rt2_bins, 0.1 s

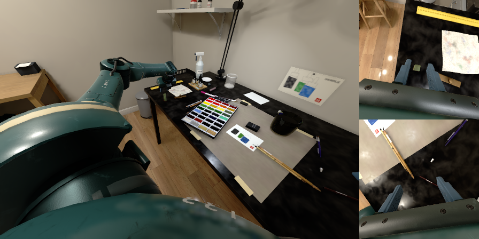R 575 -201 150, 15 26 -96, 87 -50 0, 78. L 535 670 89, 17 54 -82, 96 -30 1, 36. Base. Head 46 41. Camera 88 60 477, 52 54 -66, 72 -70 0

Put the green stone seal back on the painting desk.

0 128 128 128 128 128 128 73 128 129 144 127 129 128 79 128 128 128 128 128
